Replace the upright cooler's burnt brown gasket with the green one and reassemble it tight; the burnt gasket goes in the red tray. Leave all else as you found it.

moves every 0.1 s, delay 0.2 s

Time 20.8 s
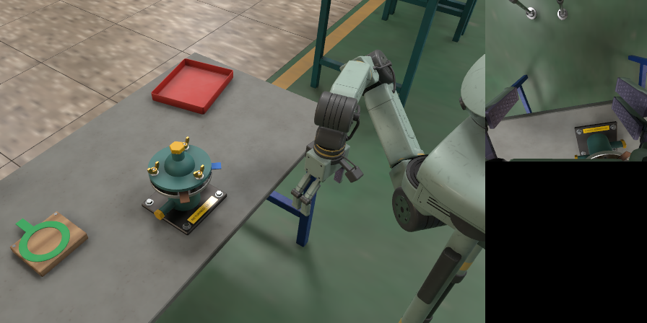C545 R542690420500600500426500433120e581658496

hold
B500501500
B501504500
B502507501
B502511502
B503515502
B504519502
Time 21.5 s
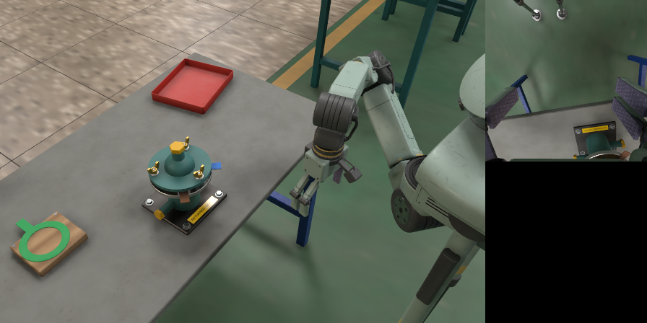C545 R540690419500600500426500433120e578658494

B504522502
B505525502
B505528503
B506531504
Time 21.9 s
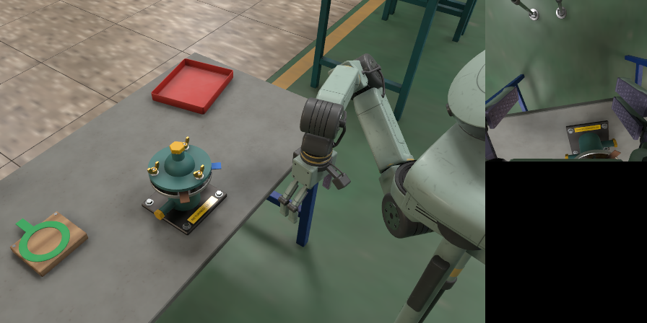C545 R531690413500600500426500432120e569658489

B507534504
B507536504
B507538504
B508539504
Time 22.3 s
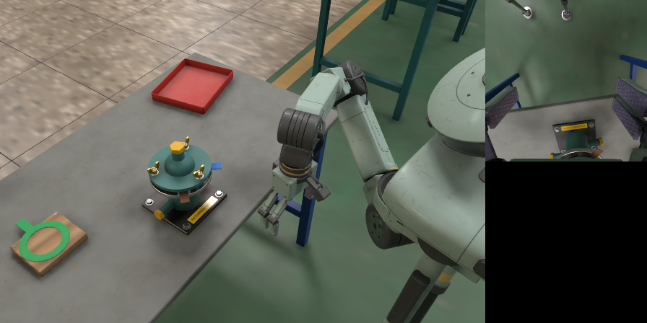C545 R519690405500600500427500432120e555658480

B508541504
B508542505
B509544505
B509544505
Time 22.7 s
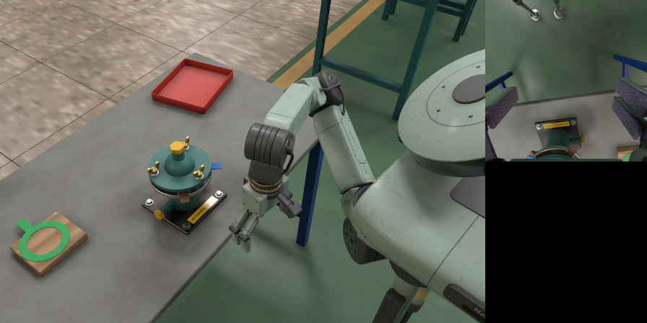C545 R504690394500600500428500431120e538658470

B509545505
B508545505
B508544505
B508543505
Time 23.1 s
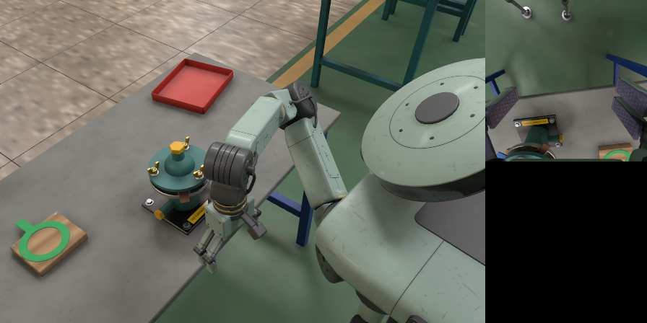C545 R486690382500600500429500429120e520658458

B509541504
B509541504
B508540504
B507538504
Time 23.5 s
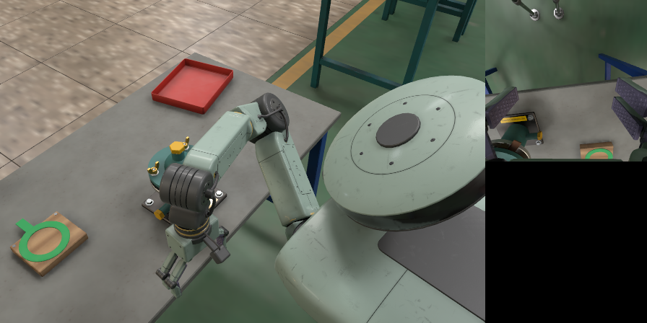C545 R470690370500600500430500429120e502658447

B506535504
B506534504
B506531504
B506527503
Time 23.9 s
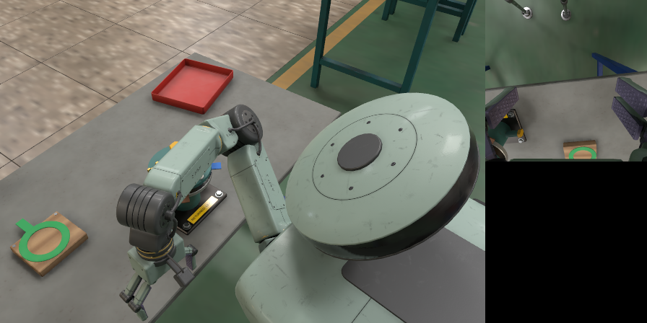C545 R456690359500600500431500428120e488658436

B505524503
B504521502
B504518502
B503515502
